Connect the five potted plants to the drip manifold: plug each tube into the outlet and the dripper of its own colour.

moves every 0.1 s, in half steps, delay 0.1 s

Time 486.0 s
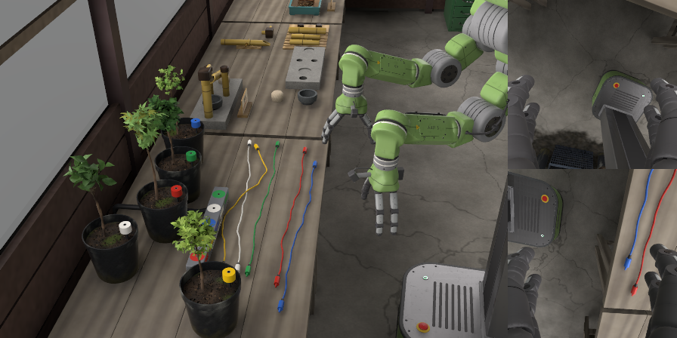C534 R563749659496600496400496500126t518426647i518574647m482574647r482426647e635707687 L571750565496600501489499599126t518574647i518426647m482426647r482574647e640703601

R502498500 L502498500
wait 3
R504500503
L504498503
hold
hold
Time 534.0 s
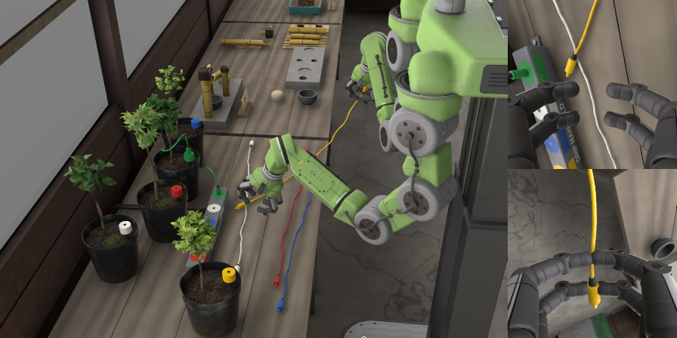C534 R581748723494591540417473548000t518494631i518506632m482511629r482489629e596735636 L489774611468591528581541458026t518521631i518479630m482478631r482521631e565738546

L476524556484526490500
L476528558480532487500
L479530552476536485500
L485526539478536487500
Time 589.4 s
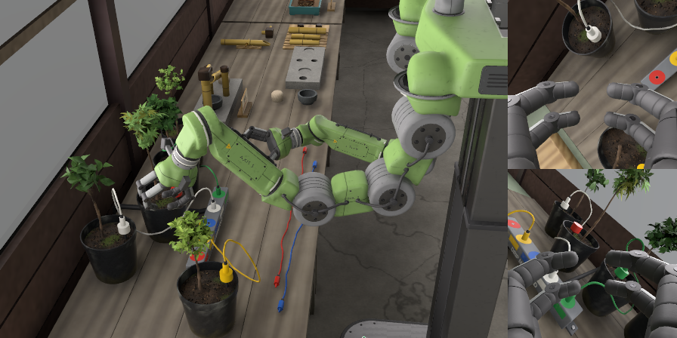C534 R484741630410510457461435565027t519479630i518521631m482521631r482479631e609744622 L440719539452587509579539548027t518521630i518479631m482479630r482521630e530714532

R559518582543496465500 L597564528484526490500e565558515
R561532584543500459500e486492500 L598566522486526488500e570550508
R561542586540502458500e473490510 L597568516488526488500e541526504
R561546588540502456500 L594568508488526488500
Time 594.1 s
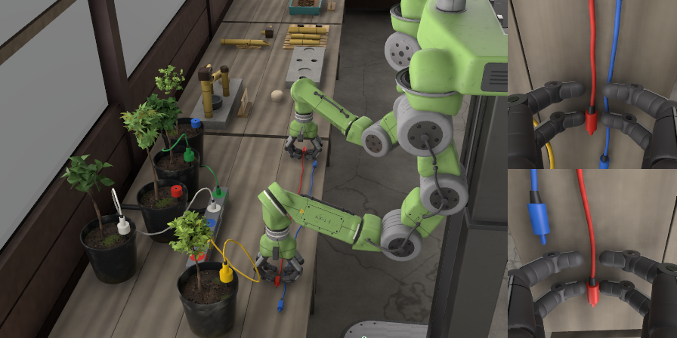C534 R530788692500600500402500518013t519485630i518513630m482514630r482486631e585739640 L505787546501600500598499483014t518516630i518486631m482487631r482517630e579741531

Rt500503500i500495500m500501500r500499500 L500504498t500497501i500505500m500505500r500496501
Rt500504500i500495500m500501500r500499500 Lt500497501i500505500m500505500r500496501
Rt500504500i500495500 Lt500496501i500505500m500499500r500500501
Rt500504500i500495500 Lt500496500i500505499m500499499r500501500
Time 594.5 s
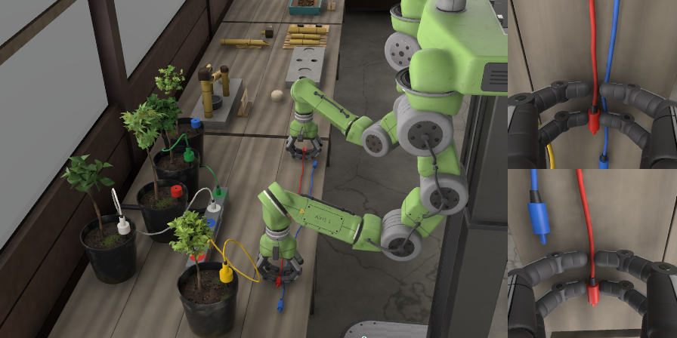C534 R530788692500600500402500518003t519489630i518508630m482514631r482486631e585739640 L505787546500600500598500483006t518514631i518492631m482489631r482515631e579741531

Rt500504500i500495500 Lt500501500i500505500m500499499
Rt500504500i500495500 Li500505500
Rt500504500i500495500 Li500505500
Rt500505496i500492495m500492496r500508496 Lt500495498i500507495m500508496r500492497
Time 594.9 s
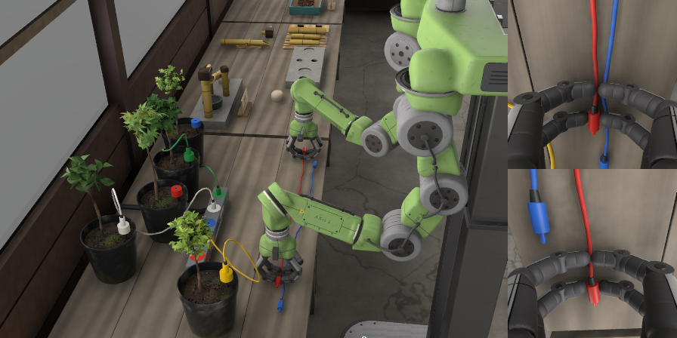C534 R530787692500600500402500518000t519491632i518506632m482514631r482485631e585739640 L505787546500600500598500483000t518513630i518498631m482488630r482517630e579741531

Rt500516488i500477481m500476484r500524484 Lt500484490i500520481m500523483r500476485
Rt500524478i500466465m500466470r500534470 Lt500475481i500529466m500533469r500466471
Rt500526475i500464459m500465466r500536465 Lt500473479i500533461m500534466r500464468
Rt500526476i500464460m500466468r500536466 L500502500m500535466
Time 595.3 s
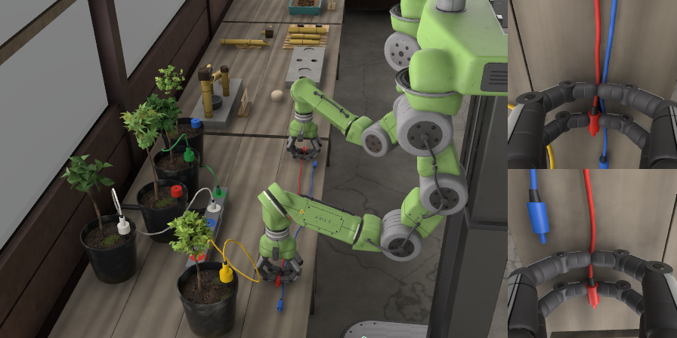C534 R530788692500600500402500518000t518493630i518505630m482510628r482488628e585739640 L505787546500600500598500483000t519511629i518497630m482491629r482514628e579741531

Rm500466469r500535468 Lt500474478i500535460r500464468
Ri500463461m500465469r500536468 Lt500473478i500535459m500536466r500463468
Rt501525476i500462459m500464468r500537467 Lt500473477m500536465
Rt501525476 Li500536458r500463467
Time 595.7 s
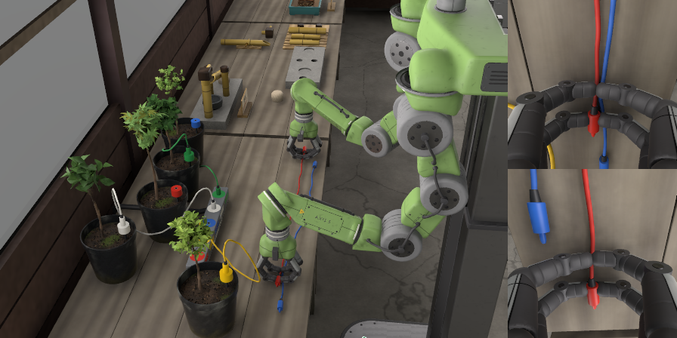C534 R530788692500600500402500518000t518494630i518506631m482511628r482489628e585739640 L505787546500600500598500482000t518510630i518497631m482491630r482513629e579741531

Rt501526475i500461458 Lt500473476i500537457m500537463r500463465
Rm500463467r500537466
hold
Lr500462465
Li500537456
Rm500463466
Rr500538466
hold
Lt500472475
Rr500538465
Ri500460457
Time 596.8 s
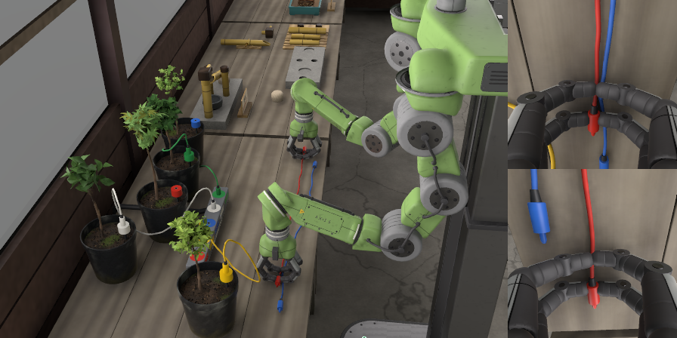C534 R530788692500600500402500518000t517495630i518506631m482511629r482489629e585739640 L505787546500600501598500482000t518509631i518497632m482491630r482513630e579741531

hold
Lm500538462r500462464
hold
hold
Li500537455
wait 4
R500478500499502504500 L502484500507500507500
R500458498497504508500 L502462502516498516500
R493444491496506513500t501526474m500462465 L499448504528496522500t500472474m500538461
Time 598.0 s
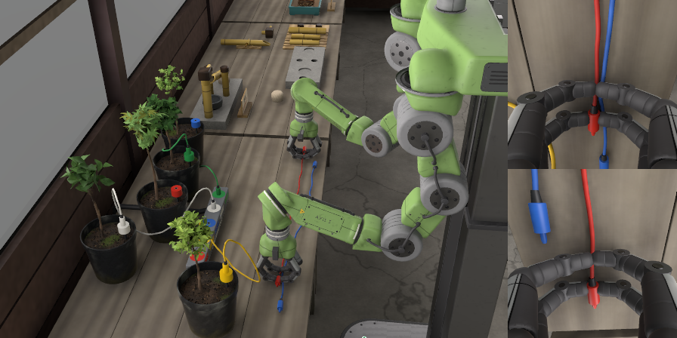C534 R530785692498600499402498519000t517495630i518506631m482511629r482489629e586738640 L505785547497600504598503483000t518509631i518497633m482491631r482513630e581741531

R485444478492508517500 L497450508534494523500r500461463
R468444460490510526500t501527474 L490456514542490522500t500472473i500537454
R451448444484514531500i500460455 L483462519548486523500
R437448432480514531500 L473466520552484523500m500538460r500461462
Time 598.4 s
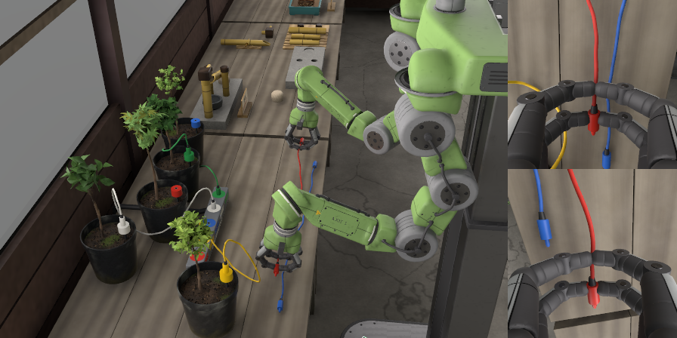C534 R523772684480598493405483527000t518494632i518506633m482511629r482489629e588735638 L502774551478592532597525494000t518509631i518497633m482491631r482513631e589741531

R432448425476514532500t501527472i500460454r500538464e508496487 L466468519552482523500
R430446419474514532500e506502487 L462472516552480521500e513506506
R429444415472514532500 L459472512549480519500e511508508
R427438414470514533500t500528472 L457472510551478517500
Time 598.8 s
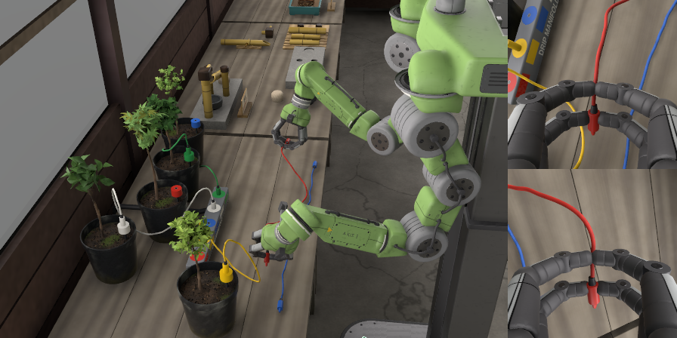C534 R510763670461590482413470539000t518494632i518505632m482511629r482489629e589735635 L495768554462574556592536515000t518509631i518497633m482491631r482513631e592742532

R429438413468514531500 L455476509551476517500
R427436414466512529500 L455476509551476515500
R427440414464512530500 L454480507549476515500
R426442412464510530500 L456484504548474513500
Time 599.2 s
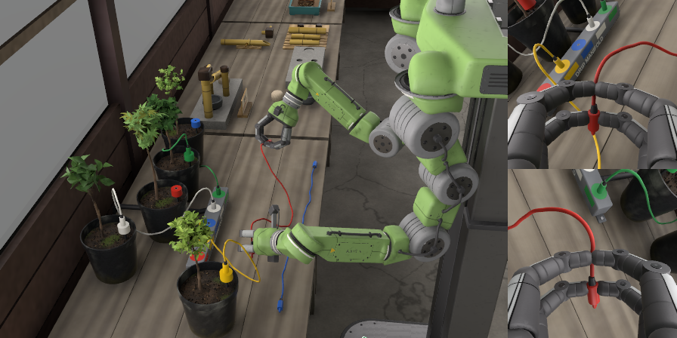C534 R494750652442575468424464554000t518494632i518506633m482511629r482489629e589735633 L485762557445546570583534543000t518508631i518497633m482491631r482513631e593744533

R424444410462510528500t500528471 L460490502546472509500
R422450408461508526500 L464494499543472506500
R420458409459508524500 L465496499543472502500
R416462409459508524500 L465498499541470502500
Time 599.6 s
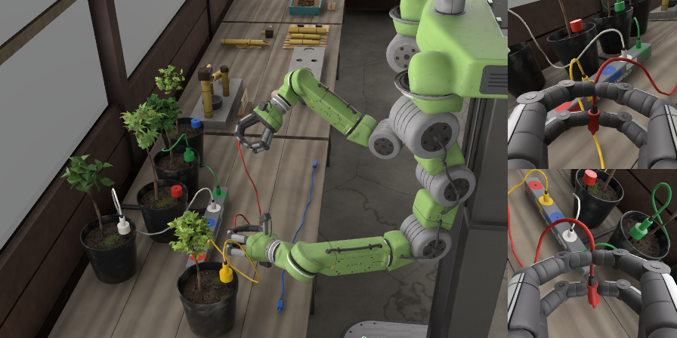C534 R477738633428553455434468568000t518494632i518506633m482511629r482489629e587736632 L475759557429520568571521567000t518508631i518497633m482491631r482513631e594745533

R414466410459508524500 L464500499537468505500
R412472408459510522500 L461506498531466508500
R412476408460510520500 L457510496525464506500
R414482412462510520500 L453516499516468502500
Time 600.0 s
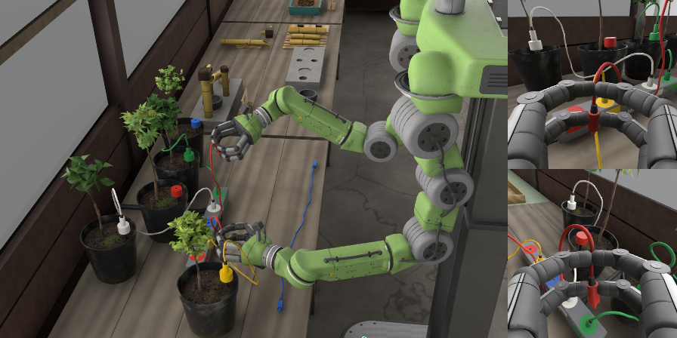C534 R459731614419527449443480580000t518494632i518506633m482511629r482489629e580738631 L466760556415502553553504585000t518508631i518497633m482491631r482513631e595746532

R417488417464510519500 L450516503508472501500
R425500428468512515500 L449514508502480500500
R433510441475514510500 L449508512500488498500
R443518458483512507500 L456502515
